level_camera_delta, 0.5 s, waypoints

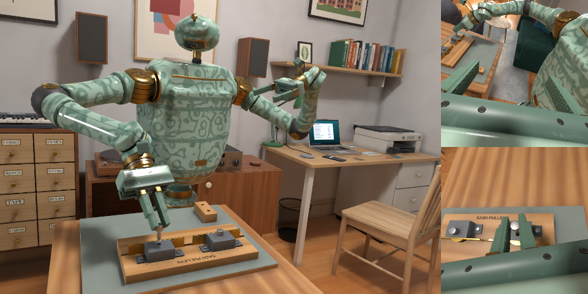R -102 295 594, 45 67 -59, -80 0 -61, 14. L 160 44 1090, -86 33 -40, -45 -10 89, 110. Camera 403, 2 21 98, 100 -8 0

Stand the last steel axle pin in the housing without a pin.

R499512507500500500494 L500500500
